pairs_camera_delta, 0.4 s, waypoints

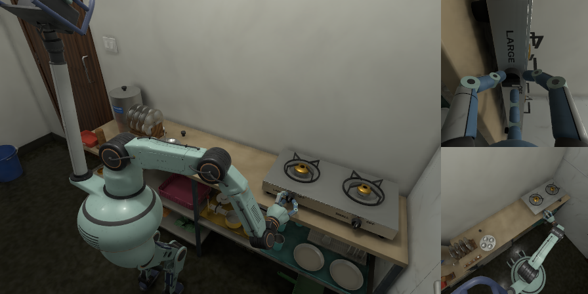R 300 236 1143, 57 -45 69, 45 -53 -72, 36, tips 0 -26 146, 22 12 147, -23 13 147. Base. Camera 917, 1 -81 -58

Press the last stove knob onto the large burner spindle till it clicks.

position x=-24 y=+8 z=-39 grip=+28 thumb thumb_x=+0 thumb_y=-14 thumb_z=+0 index index_x=+12 index_y=+8 index_z=+0 middle middle_x=-12 middle_y=+7 middle_z=+0 | base forward=+0 left=+0 turn_left=+0.0
